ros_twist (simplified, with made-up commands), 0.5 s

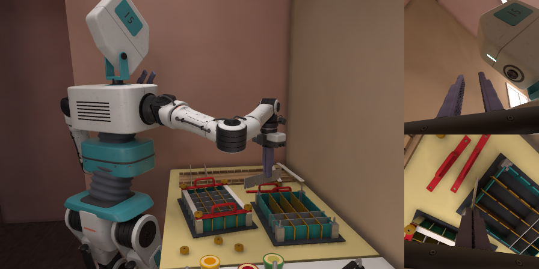R 255 -552 946, 0 1 -100, -47 -88 -1, 1. L 233 -26 1329, -14 -65 74, -92 36 14, 30. Base. Camera -838 -883 1347, 85 48 -21, 48 -87 -3

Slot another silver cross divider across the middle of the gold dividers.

right_twist: {linear: {x: -0.115, y: -0.199, z: -0.023}, angular: {x: 0.00, y: 0.00, z: -0.64}}
right_gripper: {position: 0.000}
left_twist: {linear: {x: 0.000, y: 0.000, z: 0.000}, angular: {x: 0.00, y: 0.00, z: 0.00}}
left_gripper: {position: 0.030}
cmd_vel: {linear: {x: 0.000, y: 0.000}, angular: {z: 0.000}}
